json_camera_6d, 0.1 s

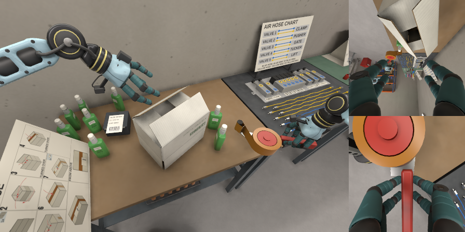R 478 102 650, -20 60 77, 26 -73 63, 15, tips 19 -15 131, 19 17 131, -19 17 131, -19 -15 130. L -80 -89 482, 67 31 67, -30 -72 63, 79, tips 18 48 131, 19 -48 131, -19 -48 131, -19 47 131. Base. Head 0 49. Camera 704, 0 -66 -75
{"right": {"position": [0.478, 0.102, 0.650], "rotation": [-0.945, -0.328, 0.014, 0.262, -0.728, 0.634], "gripper": 0.015, "thumb": [0.019, -0.015, 0.131], "index": [0.019, 0.017, 0.131], "middle": [-0.019, 0.017, 0.131], "ring": [-0.019, -0.015, 0.130]}, "left": {"position": [-0.080, -0.089, 0.482], "rotation": [-0.675, 0.624, 0.392, -0.298, -0.718, 0.629], "gripper": 0.079, "thumb": [0.018, 0.048, 0.131], "index": [0.019, -0.048, 0.131], "middle": [-0.019, -0.048, 0.131], "ring": [-0.019, 0.047, 0.131]}, "base": [0.000, 0.000, 0.000], "head": [0.001, 0.850]}

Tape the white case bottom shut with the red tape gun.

{"right": {"position": [0.477, 0.110, 0.660], "rotation": [-0.942, -0.335, 0.006, 0.262, -0.725, 0.637], "gripper": 0.000, "thumb": [0.019, 0.007, 0.120], "index": [0.019, -0.016, 0.112], "middle": [-0.019, -0.015, 0.113], "ring": [-0.019, 0.015, 0.114]}, "left": {"position": [-0.080, -0.080, 0.493], "rotation": [-0.675, 0.625, 0.393, -0.298, -0.718, 0.629], "gripper": 0.080, "thumb": [0.018, 0.048, 0.131], "index": [0.019, -0.048, 0.131], "middle": [-0.019, -0.049, 0.131], "ring": [-0.019, 0.048, 0.131]}, "base": [0.000, 0.000, 0.000], "head": [-0.001, 0.850]}
